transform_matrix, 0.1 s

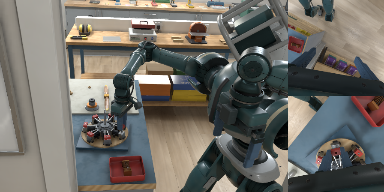R 429 -236 87, 0 0 -100, 71 71 0, 25. L 307 281 351, 0 0 -100, 0 100 0, 110. Base. Camera 698 673 743, -33 -82 -47, -94 34 6
right matrix: -0.707 0.708 -0.004 0.429 0.708 0.707 -0.001 -0.236 0.003 -0.004 -1.000 0.087; gripper: 0.025
left matrix: -1.000 0.001 0.000 0.307 0.001 1.000 0.000 0.281 0.000 0.000 -1.000 0.351; gripper: 0.110
base: 0.000 0.000 0.000

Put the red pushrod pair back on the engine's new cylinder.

right matrix: -0.706 0.708 -0.005 0.429 0.708 0.706 -0.001 -0.237 0.003 -0.004 -1.000 0.075; gripper: 0.000
left matrix: -1.000 0.001 -0.001 0.307 0.001 1.000 -0.001 0.281 0.001 -0.001 -1.000 0.351
